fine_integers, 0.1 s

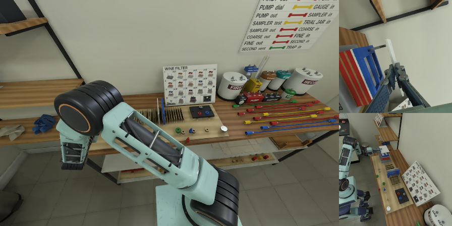R 495 463 194, 100 0 1, -1 1 100, 4. Base. Camera -1 124 638, 68 -9 -73, -14 -99 0
49470,46276,19435,11976,12062,12112,353,0,0,0

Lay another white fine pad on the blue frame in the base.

49471,46276,19135,11997,12057,12099,21,6,23,0
